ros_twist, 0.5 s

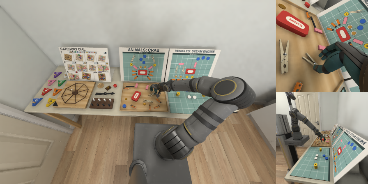R 458 49 41, 0 0 -100, 81 59 0, 28, tips 13 19 104, 18 60 105, 3 59 105. Base. Camera 10 161 701, 56 2 -83, 4 -100 0

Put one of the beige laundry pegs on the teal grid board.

twist: {linear: {x: 0.002, y: -0.001, z: -0.030}, angular: {x: 0.00, y: 0.00, z: 0.00}}
gripper: {position: 0.026}
thumb: {thumb_x: 0.000, thumb_y: 0.000, thumb_z: -0.001}
index: {index_x: 0.000, index_y: -0.004, index_z: 0.000}
middle: {middle_x: 0.000, middle_y: 0.001, middle_z: 0.000}
cmd_vel: {linear: {x: 0.000, y: 0.000}, angular: {z: 0.000}}
